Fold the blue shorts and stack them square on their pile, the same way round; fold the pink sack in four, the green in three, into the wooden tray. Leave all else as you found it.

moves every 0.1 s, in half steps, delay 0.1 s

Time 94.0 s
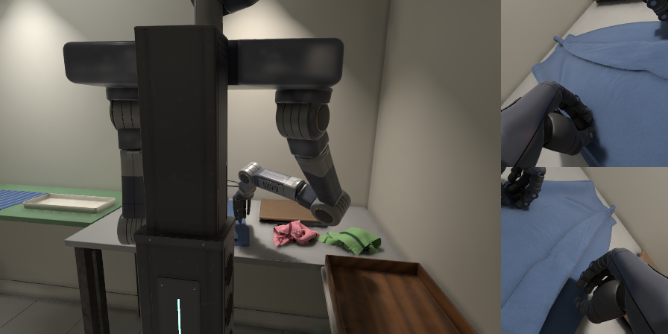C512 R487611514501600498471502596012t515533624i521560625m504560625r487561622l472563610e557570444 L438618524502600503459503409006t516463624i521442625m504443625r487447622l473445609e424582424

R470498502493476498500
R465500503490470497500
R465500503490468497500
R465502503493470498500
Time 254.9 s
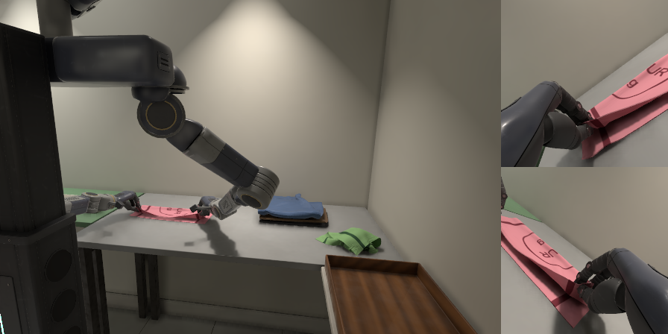C512 R448616532467580550473442577000t517552620i526556625m504551624r487550622l472552609e503554426 L373616549527579555472561426000t514458624i522451625m506452626r487453622l472451609e344582426

L498500497501500502500
hold
hold
hold
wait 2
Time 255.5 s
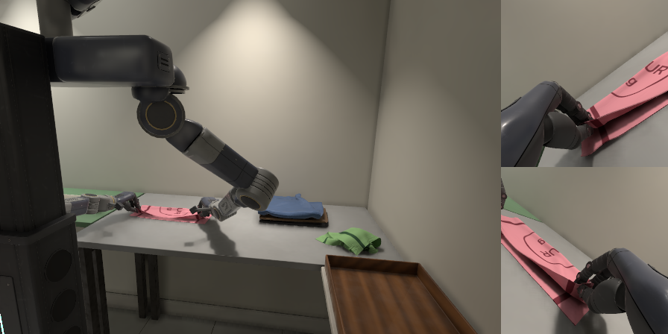C512 R448616532467580550473442577000t517552620i526556625m504551624r487550622l472552609e503555426 L373617548526579555472561426000t514458624i522451625m506452626r487453622l472451609e344582426

R500498500
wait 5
R499496498t502520488i494482492m501494497l500501500 L499498498t505468483i496520490m499511494r500499500
Rt500507496i494489496m500499499r500503500l500503500 Lt503482492i498509496m499504497r500495500l500496500
R499496498t498490503i494498499m500504501r500506500l500506500 Lt502499499i499495500m499493500r500493499l500492500
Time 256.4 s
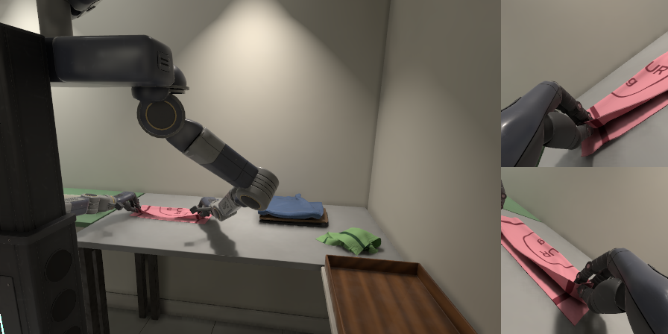C512 R448616532467580550473442577000t518552620i529555625m504551624r487550622l472552609e503554426 L373616548526579555472561426000t514458624i522451625m505452626r487452622l472451609e344582426

Rt497484504i494501500m500506501r500507500l500506500 L499498498t501506501i499492500m499491500r501492500
Rt498482505i496500499m500507502l500505500 Lt502507501i499493500m499492500r500494500l500495500
Rt497480505i498496499m500508503 Lt501507501i499496499m499495499l500496500
Rt499492502i499499500m500503501 Lt500502500i500499500m500499500
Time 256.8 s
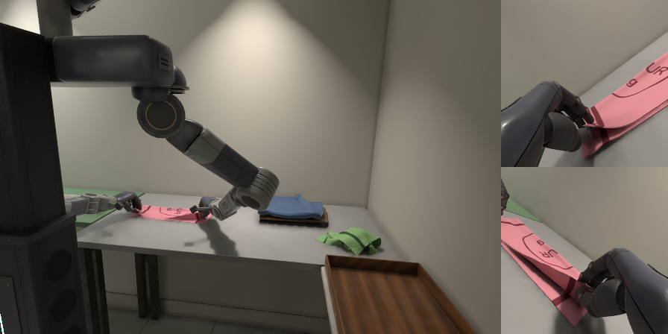C512 R448616532467580550473441577004t515538624i521557625m504557625r487557622l472559609e503554426 L373616548526579555472561426005t515463624i521443626m504443625r487444621l472442609e344582426

Rt500501500m500499500 Li500501500r500499500
Rt500501500i500503500m500501500r500503500l500502500 L499498498t500502500i500499500m500498500r500497500l500497500
R498498497 L499496498t500502500i500498500m500498500
R498496497t500497500i500504500m500504500r500504500l500504500 Lt500503500i500496500m500497500r500496500l500496500
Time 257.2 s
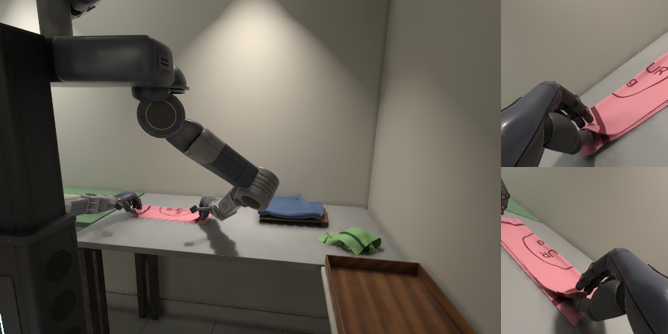C512 R449616532467580550473441577009t515535625i521558625m504558626r487559622l472561609e503554426 L373616548526579555472561426008t515465624i521442625m504441625r487441621l472439609e344582426

L498496497t500502500m500498500
R499496498
hold
Ri500501500r500501500 Lt500501500i500499500m500499500r500499500
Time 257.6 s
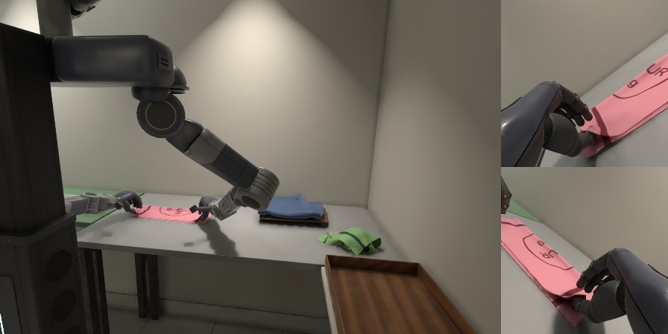C512 R448615532467580550473441577015t515532625i521561625m504562625r487562622l472564609e503554426 L373616548526579555472561426014t515467624i521438625m504439625r487438621l472436609e344582425

hold
Lt500501500
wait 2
R501498494t500499500i500501500m500501500l501501500 L498498494t500501500m500499500r500499500l501499500
R502498489t500498500i500502500m500502500r500501500l501502500 L495498489t500502500i500498500m500498500r500498500l501498500
R505496484l500502500 L492496486
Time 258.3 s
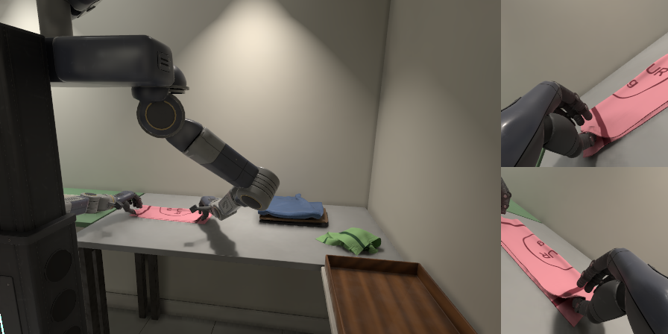C512 R449615531467580550473442577017t515531625i521563625m504563625r487563622l473565609e503554425 L373616547526579555472561426017t515469624i521437625m504437625r487436621l473435609e345582424

R506494481t500497500i500503500m500503500r500503500l500503500 L491494481t500503500i500497500m500497500r500497500l500497500
R508494477i500502500 L488494477
R506494474t500497500i500502500m500503500r500503500l500503500 L486494473t500503500i500497500m500497500r500497500l500497500e536492481
R506490474i500502500 L486492473i500498500
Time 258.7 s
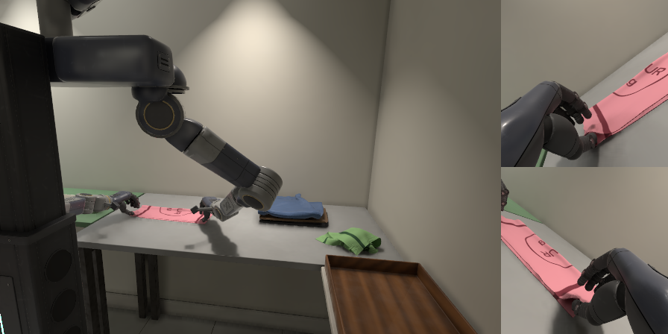C512 R451614526467580550473441577024t514527625i521566625m504566625r487567622l473569609e505553421 L370614542526579556472561426024t514473624i521433625m504433625r487433621l473431609e352580420

R507490475499500498500t501497500i500503500m500503500r500503500l500503500 L487490475t501503500i500498500m500498500r500498500l500497500
R506488478498496497500 L487488475l500498500
R505484479498494497500t500497500i500503500m500503500r500503500l500503500 L485486476t500503500i500498500m500498500r500498500l500498500
R503482480496492495500t500497500l500503500 L485486479m500498500
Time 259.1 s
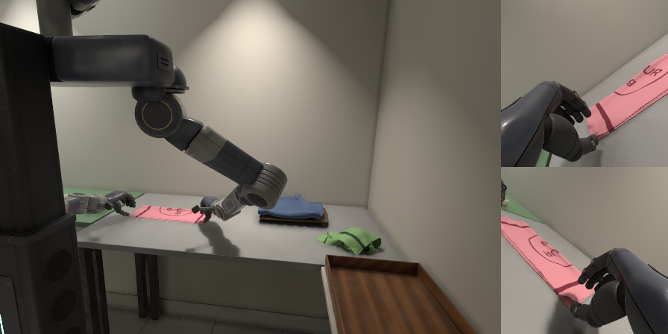C512 R452611521467582548470443577030t515524625i521570625m504570626r487570622l472572609e508549417 L367612537526579556472561426029t515476624i521431625m504431625r487431622l473429609e358578416

R503478480494490495500i500503500m500503500r500503500 L485484479t500502500i500497500m500497500r500497500l500498500
R503476480492488493500t500497500l500503500 L485482479i500498500l500498500
R503476483492488493500i500503500m500503500r500503500 L485480479t500502500i500498500m500498500l500498500
R501478487492488493500t500497500l500502500 L487482482l500498500
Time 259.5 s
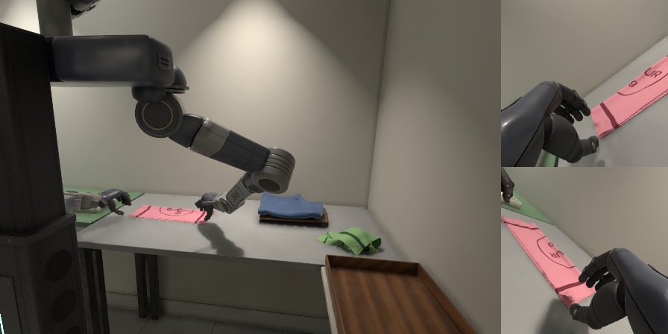C512 R453607518468585541462448577036t515522625i521572625m504572626r487573622l472575609e514537420 L365608533526579556472561426033t515477624i521429625m504429625r487428622l473427609e362577413

R500480490492490493500i500502500m500502500r500502500l500502500 L488484487i500499500m500499500r500499500
R500484493496492495500 L490488490t500501500
R498488494498494497500 L494490492
R498492497
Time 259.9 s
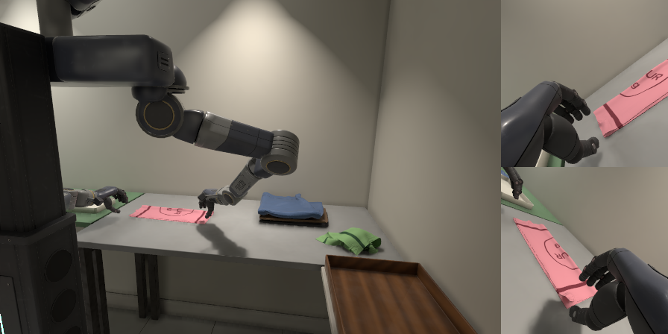C512 R454604516469588536455453576039t515520625i521574625m504574626r487575622l472577609e517529425 L363605531526579555472561426035t515478624i521428625m504428625r487427622l473425609e363576412

R499496498499498498500
hold
hold
L497498500
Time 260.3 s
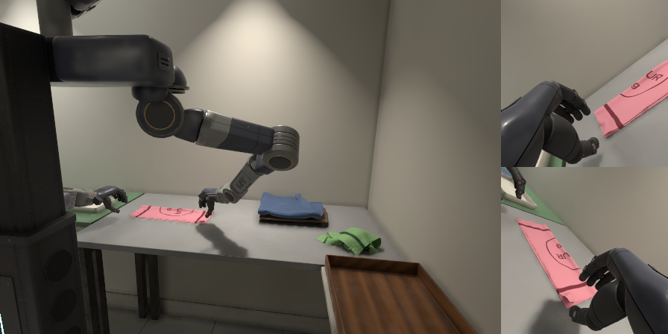C512 R454604516469588535454453576040t515520625i521574625m504574626r487575622l472577609e517527426 L363605531526579555472561426035t515478624i521428625m504428625r487427622l473425609e363576412

hold
R494498502500498500500t500499500i500501500m500501500r500501500l500501500 L498498497
R490496507499496498500 L496496495
R486494515496494495500t500497500i500502500m500502500r501502500l500502500 L494492492498500501500t500501500i500499500m500499500r500499500l500499500
R479492523494490495500 L495488489497498502500
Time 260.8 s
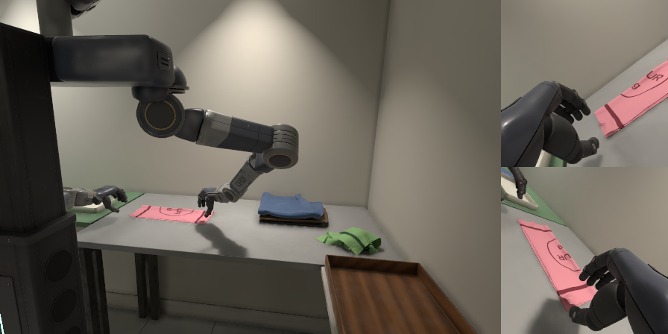C512 R452603518469589533451455575042t515519625i521575625m504575626r487576622l472578609e517525430 L362604530526579555471561426036t515479624i521428625m504428625r487427622l473425609e364576412

R471492528492486493500t500496500i500504500m500504500r500504500l500504500 L495486486495498504500t500502500i500498500m500498500r500498500l500498500
R466492535491482491500i500503500l500503500 L493482483495498504500
R463492537492482489500t500496500i500504500m500504500r500504500l500504500 L491480484495498504500t500502500i500498500m500498500r500498500l500498500
R462492536492480489500 L491478484494498505500
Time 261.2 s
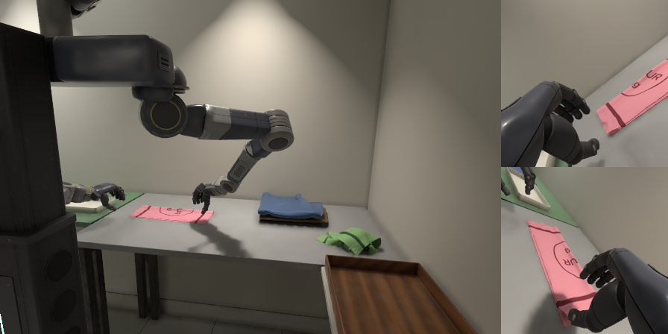C512 R446602525471593524440463571050t515515625i521579625m504580626r487580622l472582609e512515449 L361601527523582553471557423040t515480624i521426625m504426625r487425622l472423609e366574410

R460494534493480490500t500496500i500504500m500504500r500504500l500503500 L491478484494498505500t500502500i500498500m500498500r500498500l500498500
R460494534493480490500l500503500 L491478484494498505500
R460496534495480489500t501496500i500504500m500504500r500504500l501502500 L492478486494500505500t501502500l500498500e510498503
R461496531496480488500 L492476489494500505500i500499500m500499500
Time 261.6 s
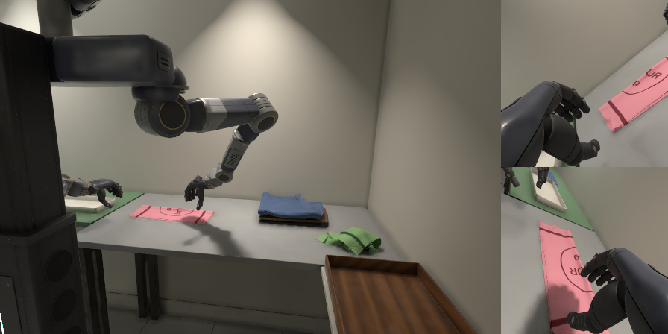C512 R437602532476596514427472562058t515510625i521583626m504584626r487584622l472586609e500504468 L359596524519585549470552420043t515482624i521424625m504424625r487423622l472421609e368573409

R460498530496480488500t500497500i500503500m500503500r500503500l501501500e440480556 L492476489492500503500i500499500r501499500
R460500530496480488500e441492551 L492474489492500503500t500501500
R460506527496478488500t500498500i500502500m500502500r500502500e440500546 L495474489492500503500t500501500i500499500m500499500r500499500l500499500
R459508525496478488500e439504542 L495474489492500503500
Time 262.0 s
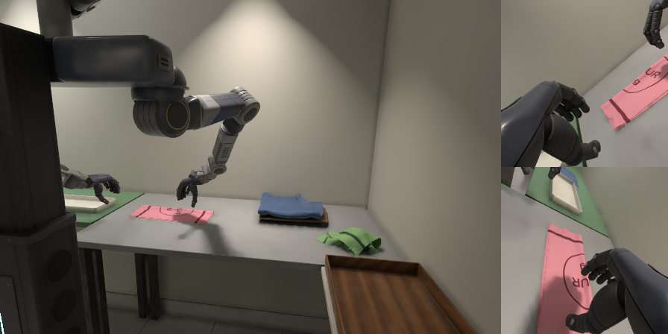C512 R429602539483598508415481550064t515508625i521586626m504587626r487587622l473587609e487501479 L358591522516589543469546417045t515483624i521423625m504423625r488422622l472420610e368573410

R458512523496478488500t500498500i500502500m500502500r500502500l499504500e440510536 L493474490492500503500t500501500i500499500r500499500
R456512525496478488500e442520532 L494472492492500503500t500501500
R458516523496478488500t500498500i500502500m500502500r500502500e438524530 L492472493492500503500t500502500i500499500m500499500r500499500l500499500
R458518523498478487500l500501500e438532528 L491472491492500503500t500501500r500499500
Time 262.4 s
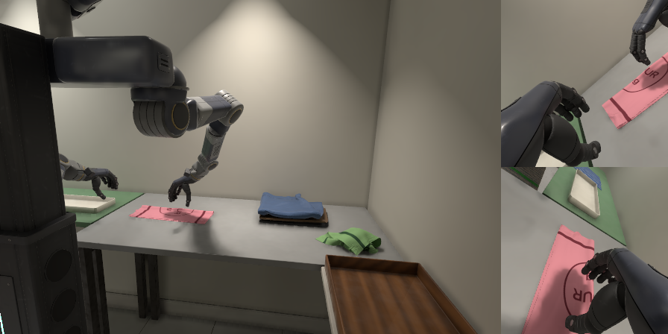C512 R420605544491600503407491535068t515506625i521588626m504589626r487589622l472591609e473504486 L357585520514591538468540415047t515485624i521422625m504422625r488421622l472419610e365576412

R460518520499480488500t500498500r500502500l500501500e445538523 L494474492492500503500t500501500i500499500r500499500
R466516515499482491500i500501500r500501500e453536514 L498476494494500502500
R474512512500486493500m500501500l500501500e461532511 L496480495496500501500
R480510507499490496500e471524504 L498486497496500501500
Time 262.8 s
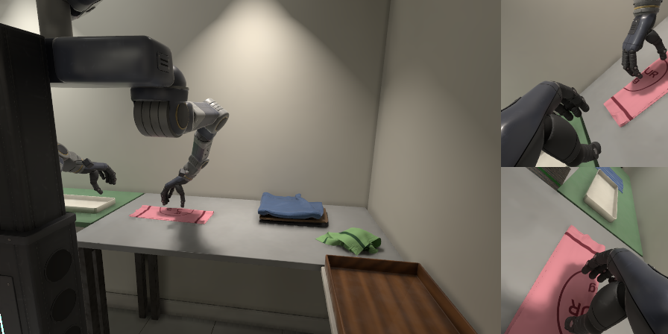C512 R413609548498600500402498522071t515504625i521590626m504590626r487590622l472592608e463511490 L356580519513593533467536413049t515485624i521421625m504421625r488421622l472419610e360578416

R490506503500494497500e482518503 L498490497
R494502499e493508500
Re498506501
R500498497500500500500
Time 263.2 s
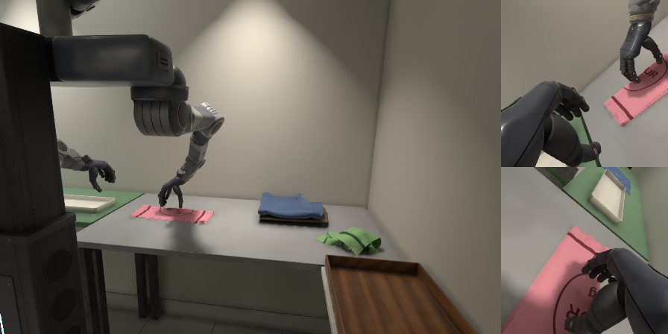C512 R411610549500600500402500519071t515504625i521590626m504590626r487590622l472591609e461513490 L355579518512594532467535412049t515485624i521421625m504421625r488421622l472419610e359578417

hold
hold
hold
R499502498
R499504498
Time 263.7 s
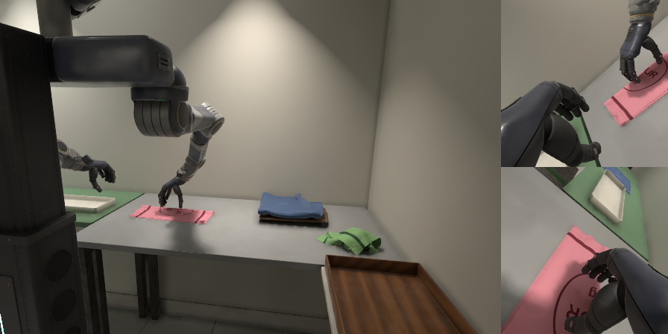C512 R411611549500600500402500519071t515504625i521590626m504590626r487590622l472591609e461513490 L355579519512594532467535412049t515485624i521421625m504421625r488421622l472419610e359578417

R500508497e503518498
R502510499e506524495
R502514499e502526496
R502516499e494524499
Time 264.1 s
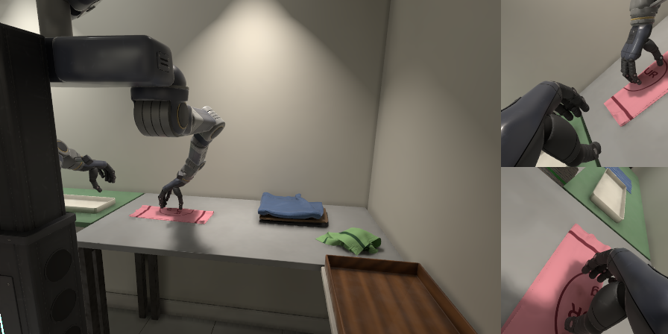C512 R411613549500600500402500519071t515504625i521590626m504590626r487590622l472591609e462517489 L355579519512594532467535412049t515485624i521421625m504421625r488421622l472419610e359578417

R500514500e493520498
R500510500e496520498
R499508498e499516496
R500506497e499514498
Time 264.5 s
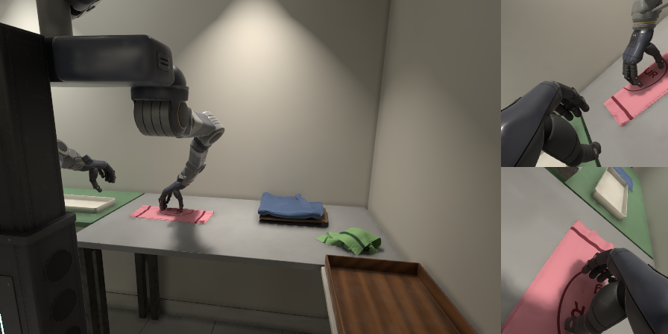C512 R411616549500600500402500519071t515504625i521590626m504590626r487590622l472591609e461521489 L355579519512594532467535412049t515485624i521421625m504421625r488421622l472419610e359578417

Re500508497
hold
hold
hold
R499502498
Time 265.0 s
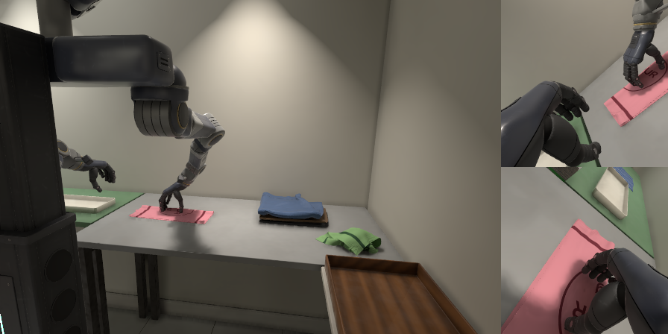C512 R411616549500600500402500519071t515504625i521590626m504590626r487590622l472591609e462522489 L355579519512594532467535412049t515485624i521421625m504421625r488421622l472419610e359578417

R500508497
R500512497
R499514498
R499512498
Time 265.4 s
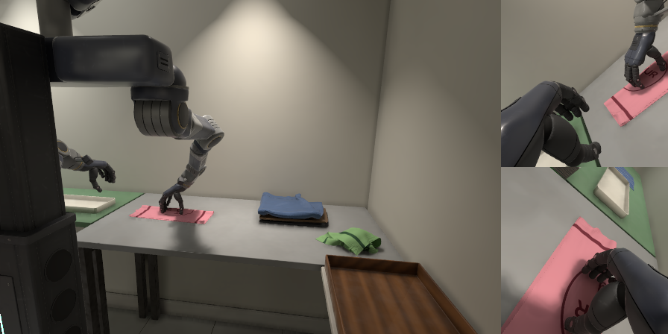C512 R411619549499600500402499520071t515503625i521590626m504589625r487590622l472591609e460524488 L355579518512594532467535412049t515485624i521421625m504421625r488421622l472419610e359578417

R500510497
R500508497499500498500t500500499
Rm500502500
R502506496
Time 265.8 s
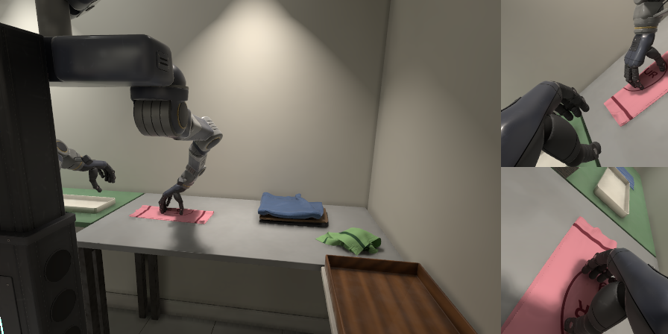C512 R411619550500600500402500519072t515503624i521590626m504589625r487590622l472591609e460525488 L355579518512594532467535412049t515485624i521421625m504421625r488421622l472419610e359578417

hold
Rm500502501
R499506496t499501501m500502501
hold
hold
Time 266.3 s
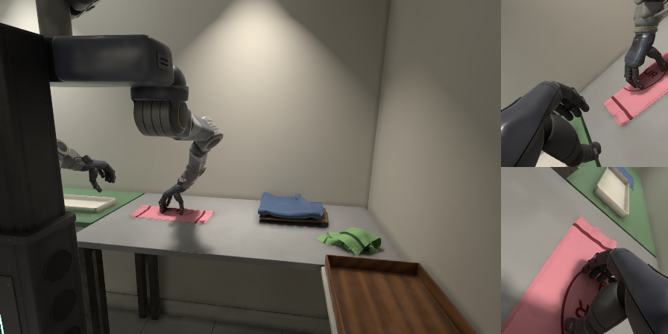C512 R411619550499600500402499520072t515503625i521590626m504590625r487590622l472591609e460525488 L355579518512594533467535412049t515485624i521421625m504421625r488421622l472419610e359578417

Rm500503501
Rt500503500i500499500m500499500r500494500l500496501
Rt500512500i500494500m500497500
Rt501521499i499490500m500494500
Rt501523498i499488500m500493500r500498500l500500499
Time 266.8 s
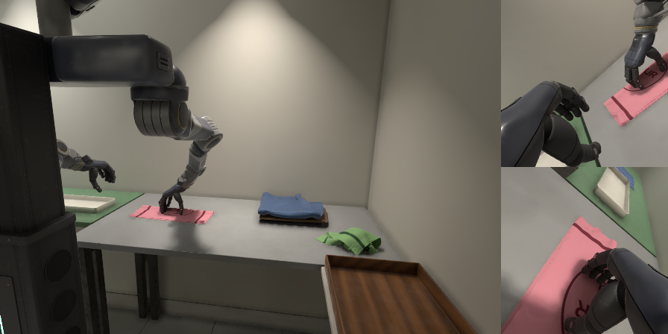C512 R411619550500600500402500520066t515507625i521587626m504588625r487585622l473584610e460524488 L355579518512594532467535412049t515485624i521421625m504421625r488421622l472419610e359578417

Rt501521497i500488499m500491499r500495500l499498499
Rt501511498i500490499m500491500r500490500l499494498
Rt500502499i500494499m500494500r500493500l500493499
Rt500492502i500500501m500500501r500499500l500501499
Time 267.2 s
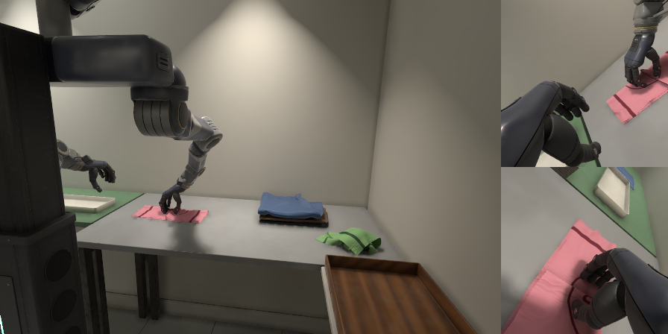C512 R411619550499600500402499520033t516529622i521576625m504577624r487577622l473577609e460525488 L355579519512594532467535412049t515485624i521421625m504421625r488421622l472419610e359578417

Rt499484502i500506501m500506501r500506500l500506500
Rt499484502i500508501m500507501r500507500l500506500
Rt499485501i501508500m500506501l500505500
Rt500488500i501506499m500505500l500503500
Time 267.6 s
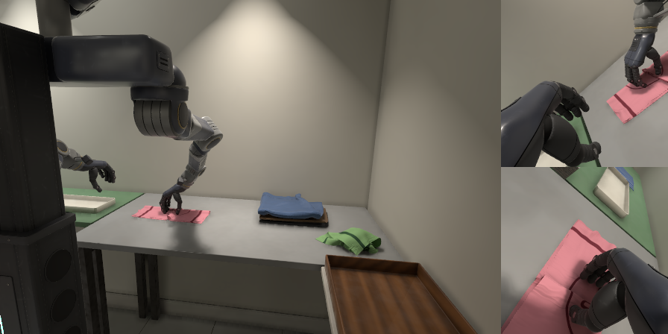C512 R411619550499600500402499520050t515516624i521581626m504582625r487583622l473583610e460525488 L355579518512594533467535412049t515485624i521421625m504421625r488421622l472419610e359578417

Rt500490500i501505500
Rt500493500i500503500
Rt500504500i500498500m500500501r500495500l500494500
Rt501515499i500493500m500497500
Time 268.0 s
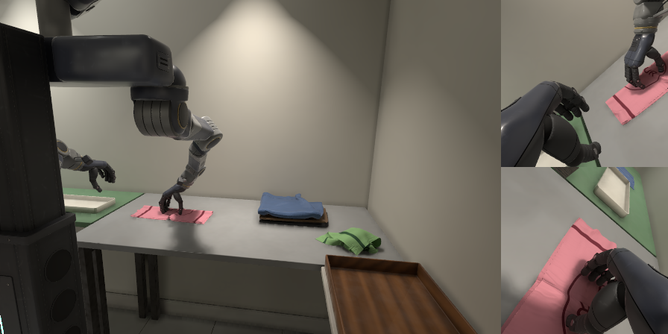C512 R411619550500600500402500520063t515506624i521585625m504584625r487583622l473586610e460525488 L355579518512594532467535412049t515485624i521421625m504421625r488421622l472419610e359578417

Rt502527497i499487499m500493500
Rt503533493i499483498m500491499
Rt502524494i499485498m500491499r500496500l500497500
Rt500508498i500491499m500493500r500492500l500493500
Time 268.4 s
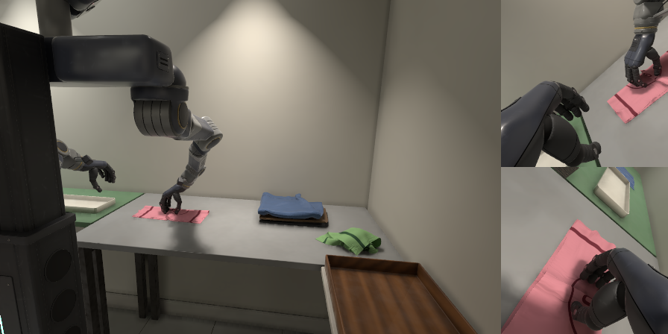C512 R411619550500600500402500520023t517536620i520572624m504576624r487579622l472580610e460525488 L355579518512594532467535412049t515485624i521421625m504421625r488421622l472419610e359578417

Rt499498502i500496500
Rt499489504i501503501m500501501r500499500l500499500
Rt498481504i501508501m500505501r500504500l500505500
Rt499480504i501510502m500506502r500506500l500506500
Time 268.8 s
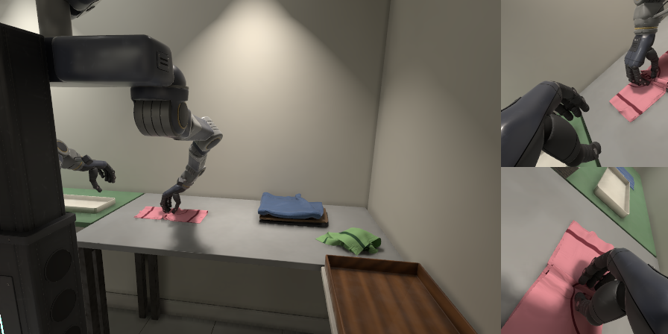C512 R411619550499600500402499520019t516535621i521568624m504572624r487573622l472574610e460525488 L355579518512594532467535412049t515485624i521421625m504421625r488421622l472419610e359578417

Rt499481503i500509501m500505501
Rt499483502i500506501m500504501
Rt499484501i500504500
Rt499485501
